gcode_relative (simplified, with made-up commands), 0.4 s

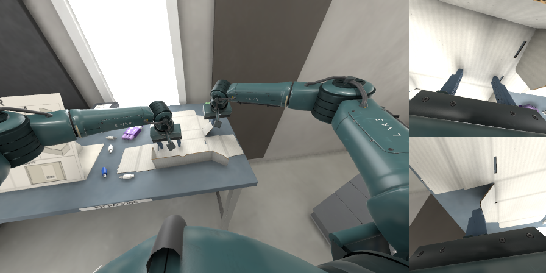R 630 -165 64, 42 -2 -91, 2 100 -1, 0. L 564 49 17, 28 0 -96, 1 100 0, 66. Base. Camera 112 -17 447, 74 -15 -66, -19 -98 0

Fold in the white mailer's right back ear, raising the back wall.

T1 G91 G1 X-0.1 Y0.4 Z0.2 A0.1 B0.1 C0.1 S1.4
T2 G91 G1 X0.0 Y0.0 Z0.0 A0.0 B0.0 C0.0 S66.0
